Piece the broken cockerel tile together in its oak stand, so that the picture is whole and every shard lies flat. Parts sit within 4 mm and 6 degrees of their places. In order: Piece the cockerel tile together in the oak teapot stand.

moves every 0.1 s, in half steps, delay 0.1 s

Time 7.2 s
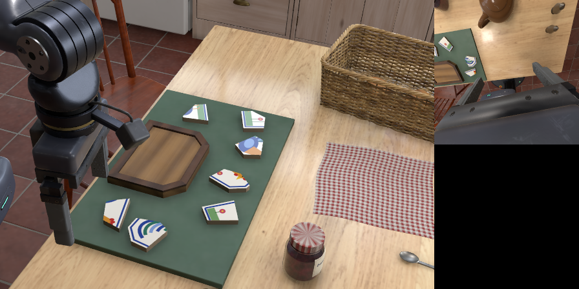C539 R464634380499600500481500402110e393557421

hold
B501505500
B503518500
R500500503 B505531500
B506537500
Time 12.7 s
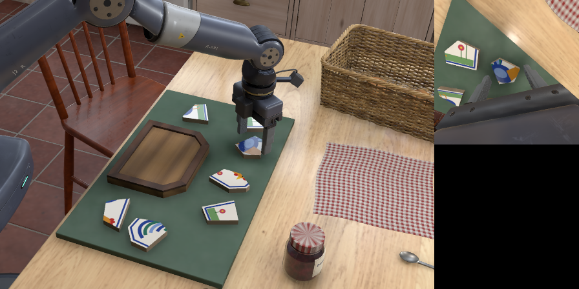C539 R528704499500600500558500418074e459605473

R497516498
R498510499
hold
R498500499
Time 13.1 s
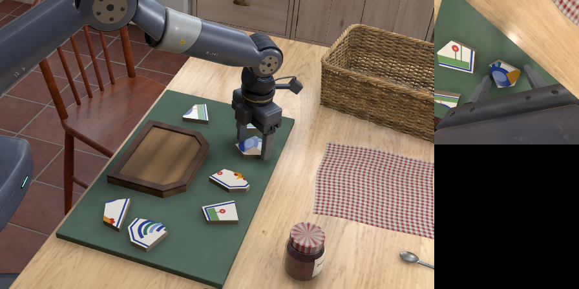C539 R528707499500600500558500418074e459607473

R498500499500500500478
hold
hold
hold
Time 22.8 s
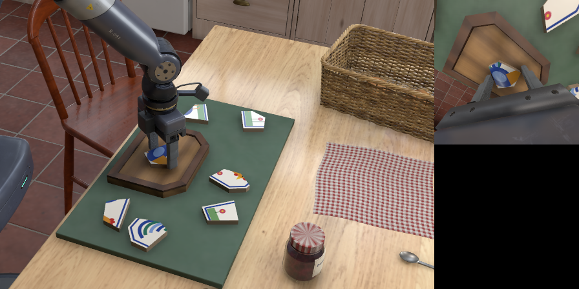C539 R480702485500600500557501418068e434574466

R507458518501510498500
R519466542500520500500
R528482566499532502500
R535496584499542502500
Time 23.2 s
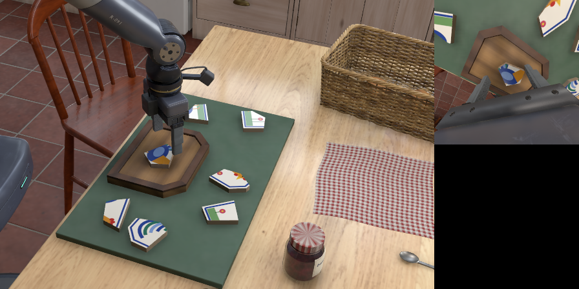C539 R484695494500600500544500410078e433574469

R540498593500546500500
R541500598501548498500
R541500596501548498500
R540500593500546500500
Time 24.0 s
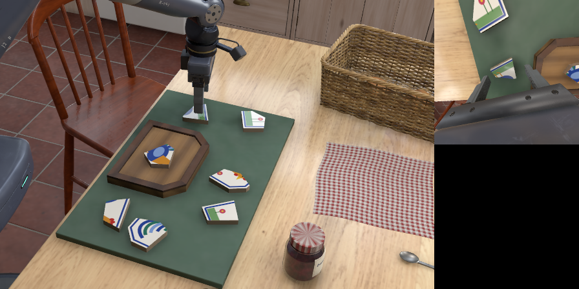C539 R500697530500600499485499401078e442593488

R502512507
hold
hold
R498498499
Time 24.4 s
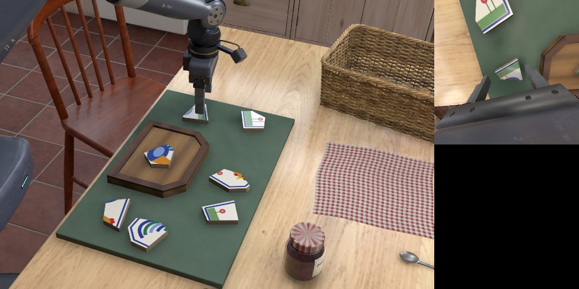C539 R500699531500600500483500401078e443595489

hold
R498500499500502500500
R500508497
R500516497
R501522498502498501500
R501526498
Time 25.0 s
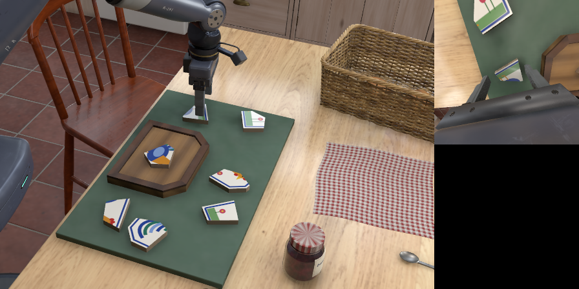C539 R501702531500600500482500402078e444597490

R500524497
R498518499
R498510499
R498506499501500498479
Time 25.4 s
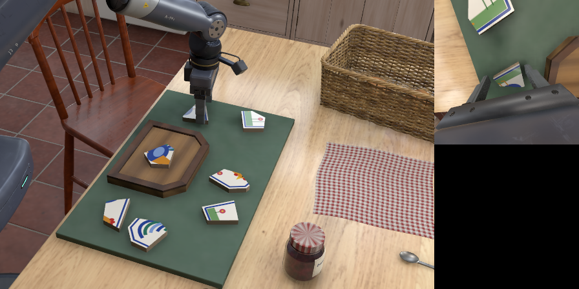C539 R501707531499600500483500401078e445599490

hold
hold
hold
R498496499
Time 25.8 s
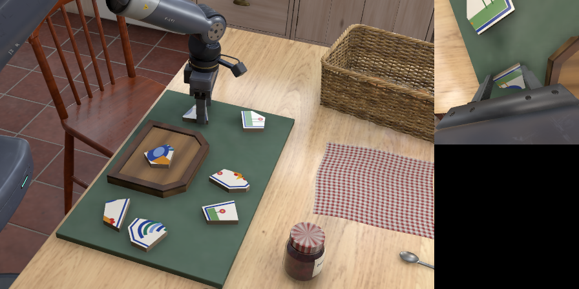C539 R501707531500600500483500401063e445599490

R498490499
R498482499500500500493
R497464498500496500504
R495448494500490500500
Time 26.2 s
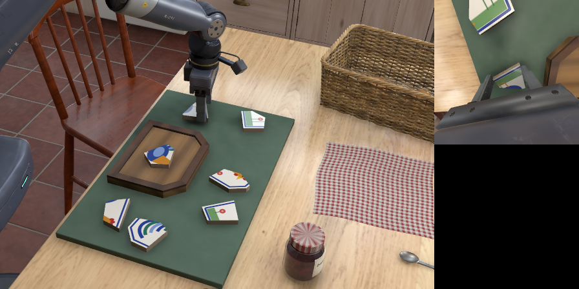C539 R501704531500600500484500401062e444597490

R488452486500474500500
R480468480500458500500
R475482474498444499500
R471492468498436499500
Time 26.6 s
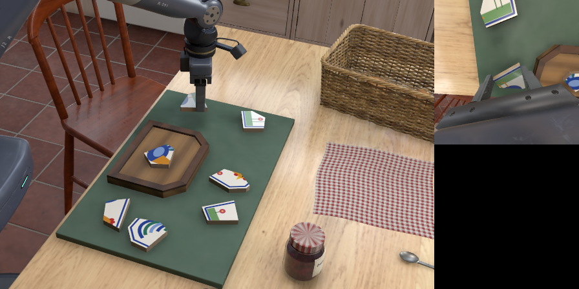C539 R497696527500600500513500401062e440590486

R470498467499432502500
R468498466499430502500
R468498469500430500500
R468498466500428500500
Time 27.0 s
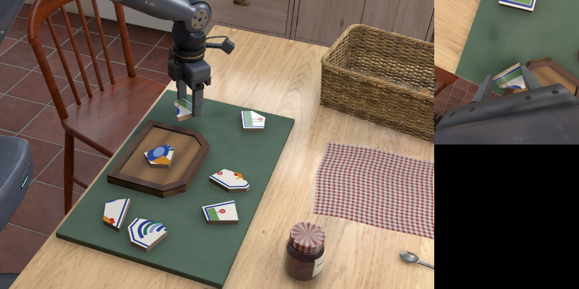C539 R491696520500600500560500420062e437584483

R470498467498428499500
R470498467498430499500
R470498467500430500500
R470498467500430500500
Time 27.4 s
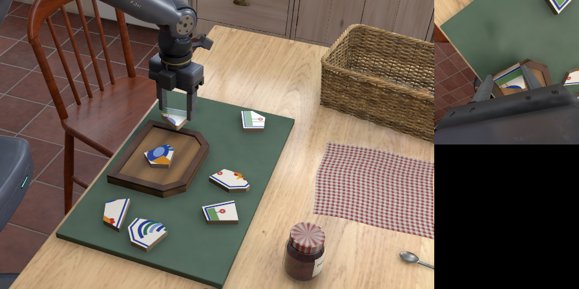C539 R484696513500600500593500463062e433579479

R470498467500432500500
R468498469500430500500
R470498467498428499500
R468498466498428499500
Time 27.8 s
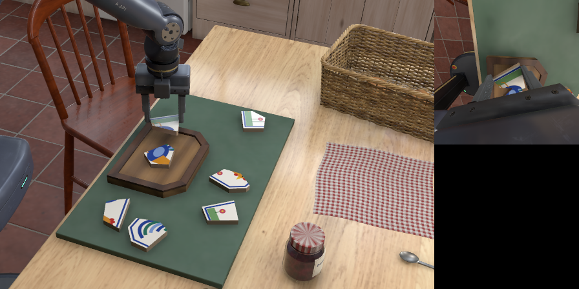C539 R478696507500600500599500514062e430575476

R470498467500430500500
R470498467499430502500
R471498468498432499500
R473500470500436500500
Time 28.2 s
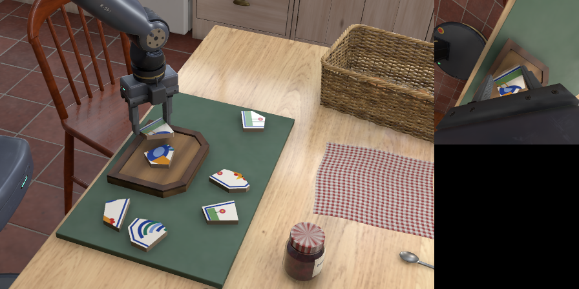C539 R471696500500600500579500562062e426572472

R478504476500450500500
R483510482500464500500
R490512490500480500500
R496508495
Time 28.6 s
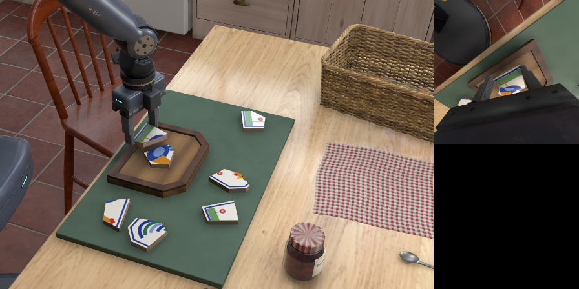C539 R468698496500600500558500581062e426571471

R498504499
hold
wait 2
R500500497
R500504497500498500500
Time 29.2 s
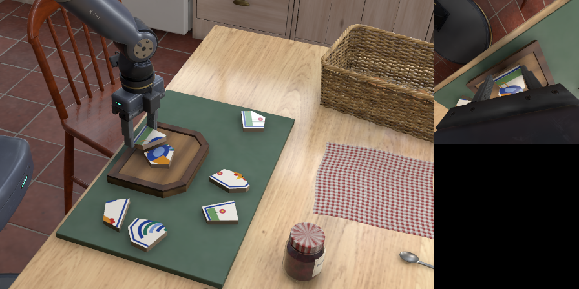C539 R467699496500600500558500581062e426571471

R498508499
R498508499
R500508497
R500506497
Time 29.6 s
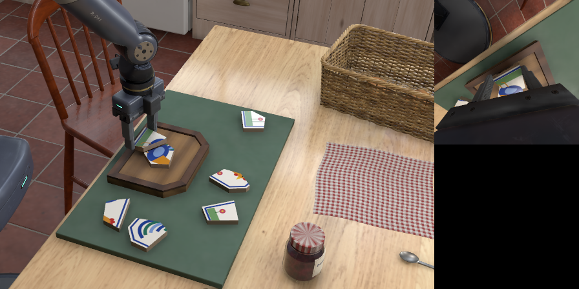C539 R467701496500600500557501582062e428572472

R498504496
R498502496
R500504497
R500506497
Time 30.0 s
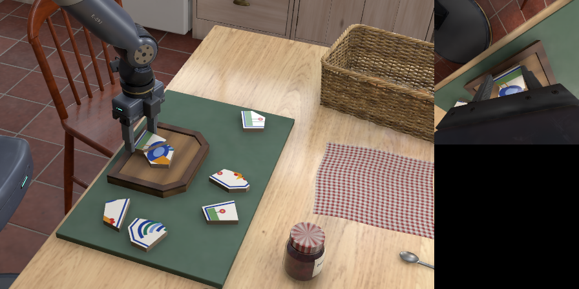C539 R467702496499600500557501582062e428573472

R500506497
R500504497
R498502499
hold
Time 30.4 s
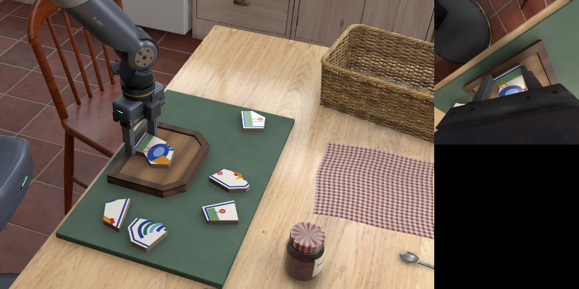C539 R468703496499600500557501582062e429573473

hold
R498500499501500498510
R498500499501500498505
hold
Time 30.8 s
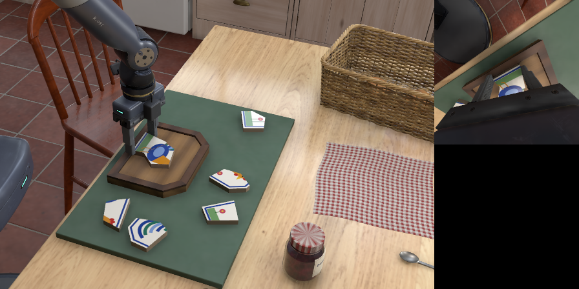C539 R468703496500600500557500582068e429573473

hold
R500494497
R500488497
R502476494500502500510
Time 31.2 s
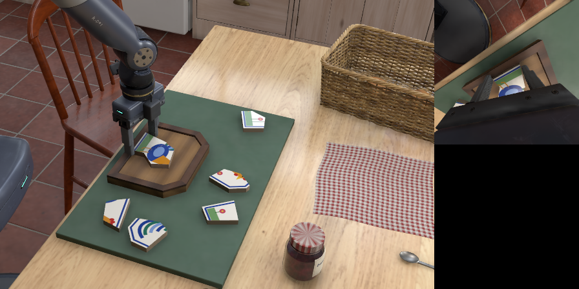C539 R468702496500600500557500582067e428573472

R508462489500506500500
R523462472500512500500
R540476453500522500500
R558488433500532500500
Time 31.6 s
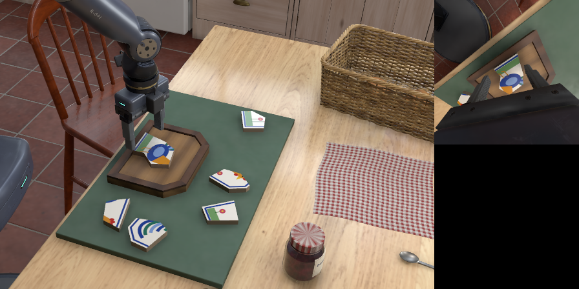C539 R473696490500600500565500576077e427570467

R569496422500538500500
R574498415501542498500
R573500412501542498500
R573500412498542499500
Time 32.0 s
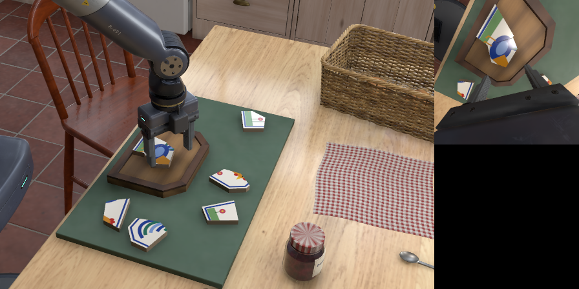C539 R488695473500600501585499553077e434573458

R572500414498540499500
R571498418500540500500
R572500417500540500500
R560506430498534499500
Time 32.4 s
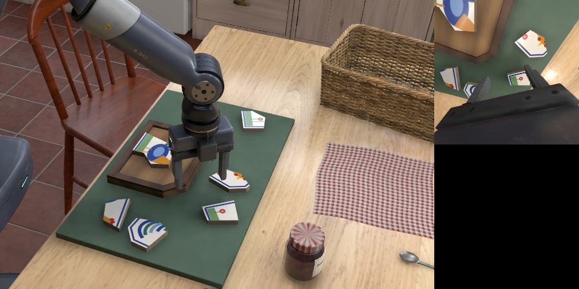C539 R503695455500600500597500526077e443578450

R544512445498526499500
R526514469498514499500
R511514486500506497500
R502508497
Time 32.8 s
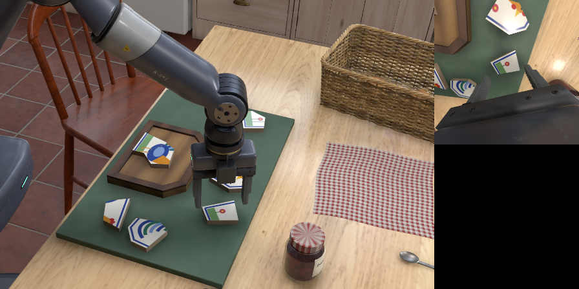C539 R510699447500600500599500513077e448583446

R497502500500500500500
hold
hold
R498498499
R498502499
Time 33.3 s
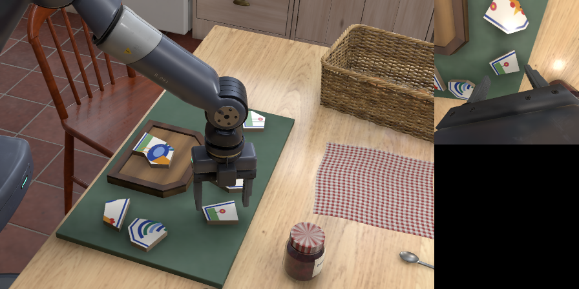C539 R510699447500600500599500513077e448583446

R497512500
R496520502
R496526502
R496526502
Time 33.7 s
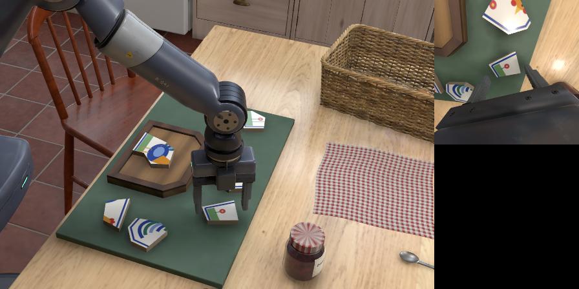C539 R510703447500600500599500513077e450585446

R497522500
R498514499
R498508499
R498504499502500501479
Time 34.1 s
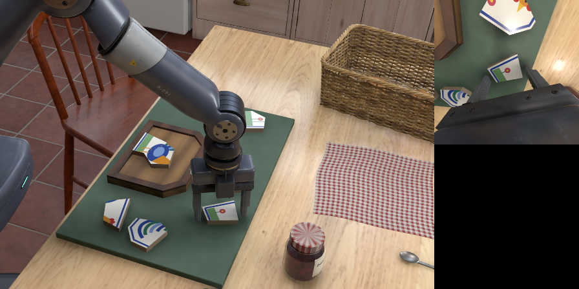C539 R510707447500600500599500513077e452587446

hold
R498498499500500500500
hold
hold
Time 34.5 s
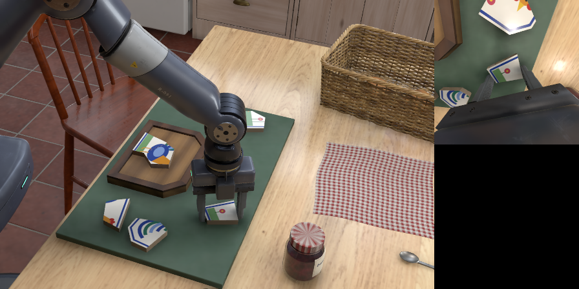C539 R510707447500600500599500513062e452587446

hold
R498494499500500500493
R498488499500500500504
R496474502
R494454508501502498500
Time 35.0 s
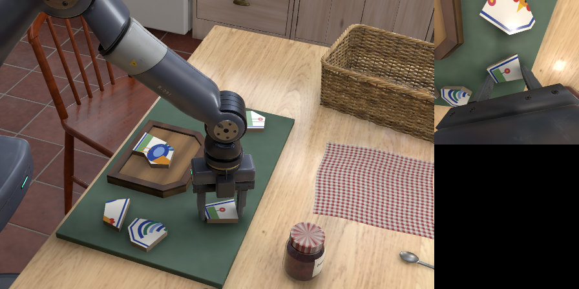C539 R510705448500600500599500513061e451586446

R484448525501508498500
R470460547500516500500
R454476571500524500500
R444490588502530501500
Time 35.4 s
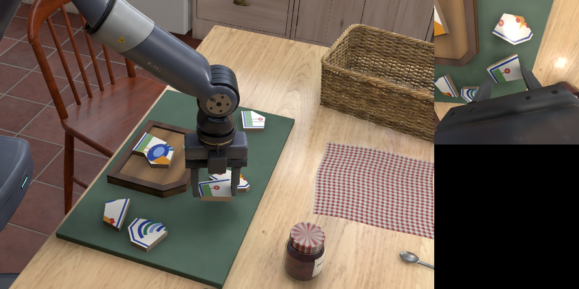C539 R504697457501600500600499502061e443579451

R440496597502532501500
R437498600502532501500
R436498602502532501500
R437498600502534501500
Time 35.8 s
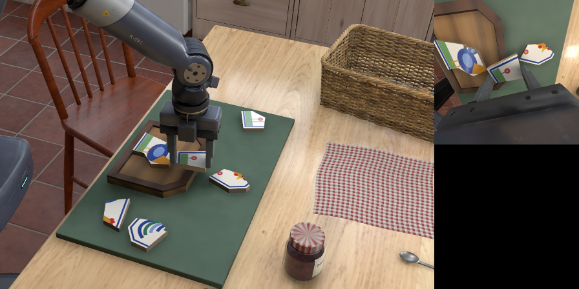C539 R491696479500600500598500478061e437575462

R440498597500534500500
R440498593500532500500
R447502580502526501500
R461508558503520500500
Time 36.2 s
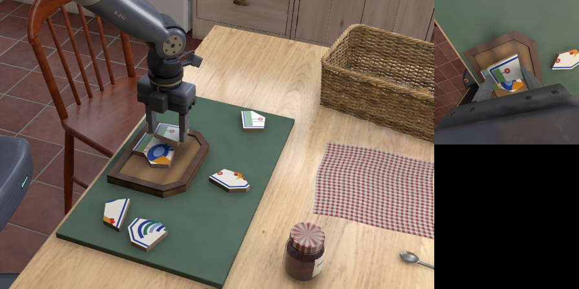C539 R479696499500600499590499456061e431574472

R478510533503512500500
R492510514502506501500
R498506503
R498502499
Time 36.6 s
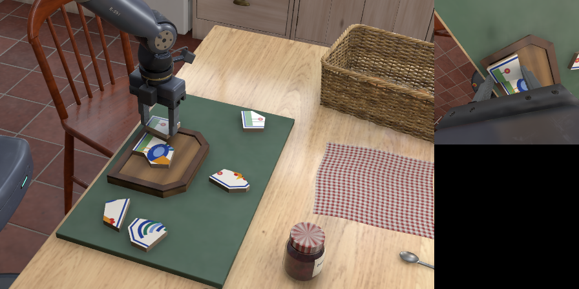C539 R477699504500600500587500451061e431575475

hold
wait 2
R500500500
R500504500
R500506500
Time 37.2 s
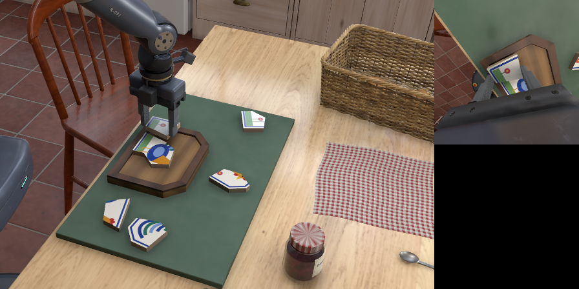C539 R477699504500600500587500451061e431576476

R500508497
R500508497
R497506498
R497504498
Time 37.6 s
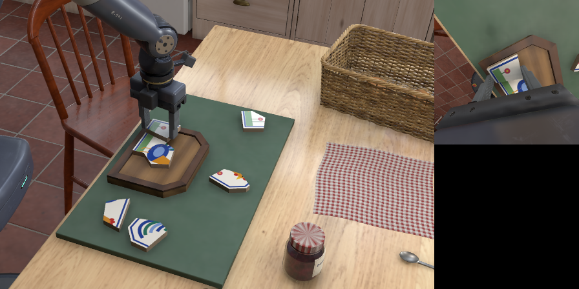C539 R477701504500600500587500451061e432577476

hold
R500502497
R498506499
R498506499
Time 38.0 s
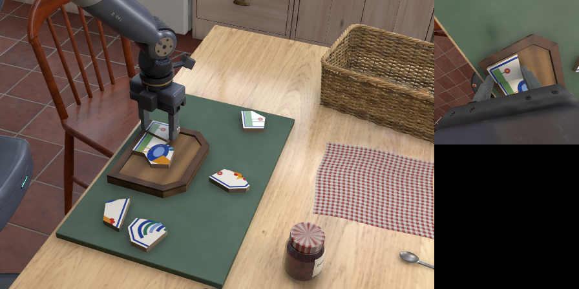C539 R476702504500600500587500451061e432577476

R498504499
hold
hold
hold
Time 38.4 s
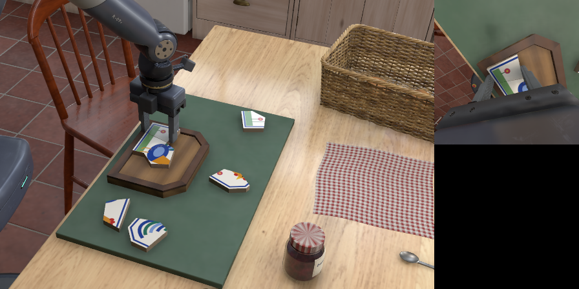C539 R476703504500600500587500451061e433578477

R498500499500500500510
R498500499500500500506
hold
hold
R500494497
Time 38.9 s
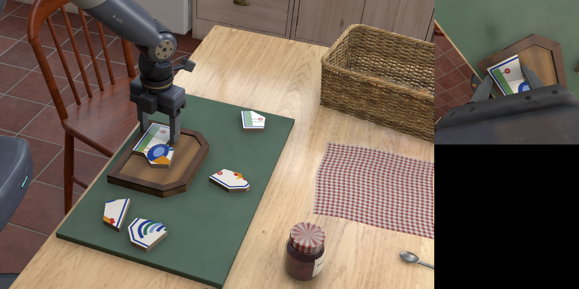C539 R476703504500600500587500451067e433578477

R500486497
R503474500
R512462504501498498500
R534462511501492498500
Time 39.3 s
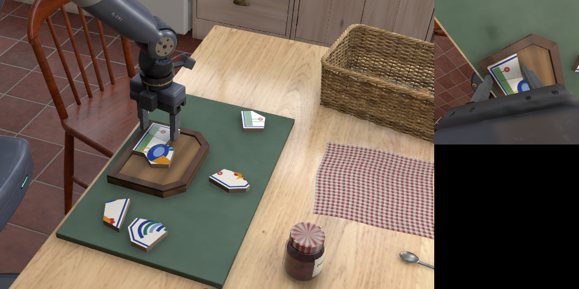C539 R477700504500600500587500451067e431576475

R562476521500486500500
R587490530500482500500
R602496534500480500500
R608498536500478500500
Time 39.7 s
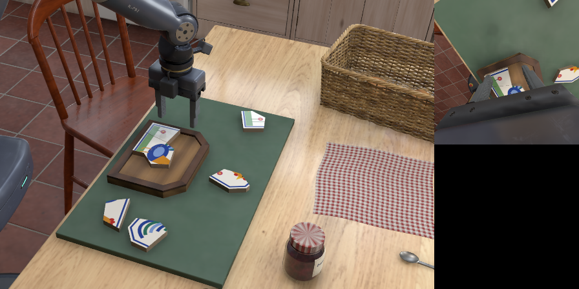C539 R492695509500600500592500461067e439583477

R611500538500478497500
R610500537500478497500
R605500536501480498500
R590504530501482498500
